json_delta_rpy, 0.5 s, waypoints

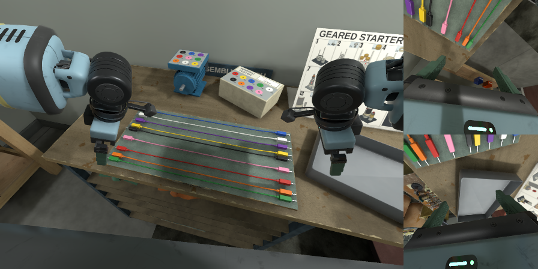R 447 -297 982, 3 -44 -90, 99 -10 8, 110. L 423 279 984, -1 43 -90, -98 -18 -7, 110. Base. Camera 168 4 1349, 63 6 -77, 9 -100 0

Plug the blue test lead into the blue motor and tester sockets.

{"right": {"position": {"x": 1.4, "y": 2.9, "z": -0.2}, "rotation": {"roll": -0.1, "pitch": 0.1, "yaw": 0.0}}, "left": {"position": {"x": 1.8, "y": 2.2, "z": -2.0}, "rotation": {"roll": -0.2, "pitch": 0.1, "yaw": 0.0}}, "base": {"forward": 28.7, "left": 52.6, "turn_left": -4.9}}
